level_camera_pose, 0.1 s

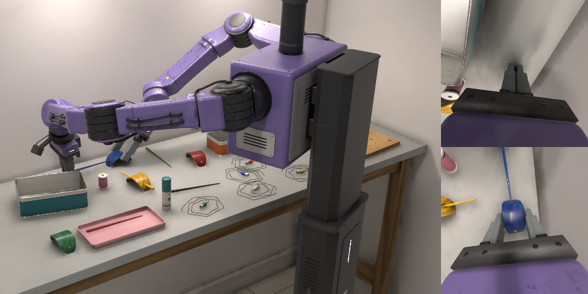R -282 863 1844, -51 83 -22, -64 -19 74, 45. L -420 872 1725, 2 97 25, -64 -18 75, 6. Base. Camera 896, 1 41 91, 100 -3 0
R430716711449583478436481574045 L395718681502597525436482575006 B500500500

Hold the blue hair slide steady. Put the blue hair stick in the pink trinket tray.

R430716711449583478436481574037 L390713677501597525437482575000
